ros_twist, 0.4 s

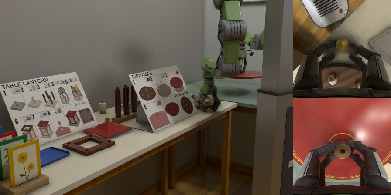R 535 -409 167, 0 0 -100, -36 93 0, 17, tips 19 -15 145, 18 18 145, -18 20 145, -18 -18 145. L 326 72 15, 0 0 -100, 39 92 0, 40, tips 18 28 147, 18 -28 147, -18 -28 146, -18 28 146. Base. Camera -1043 1349 514, 83 -52 -22, -53 -84 -2

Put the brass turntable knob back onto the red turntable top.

right_twist: {linear: {x: 0.000, y: 0.000, z: 0.000}, angular: {x: 0.00, y: 0.00, z: 0.00}}
right_gripper: {position: 0.002}
right_thumb: {thumb_x: 0.000, thumb_y: 0.000, thumb_z: 0.000}
right_index: {index_x: 0.000, index_y: 0.000, index_z: 0.000}
right_middle: {middle_x: 0.000, middle_y: 0.000, middle_z: 0.000}
right_ring: {ring_x: 0.000, ring_y: 0.000, ring_z: 0.000}
left_twist: {linear: {x: 0.000, y: 0.000, z: 0.000}, angular: {x: 0.00, y: 0.00, z: 0.00}}
left_gripper: {position: 0.020}
left_thumb: {thumb_x: 0.000, thumb_y: -0.023, thumb_z: -0.002}
left_index: {index_x: 0.000, index_y: 0.028, index_z: -0.004}
left_middle: {middle_x: 0.000, middle_y: 0.026, middle_z: -0.002}
left_ring: {ring_x: 0.000, ring_y: -0.026, ring_z: -0.002}
cmd_vel: {linear: {x: 0.000, y: 0.000}, angular: {z: 0.000}}
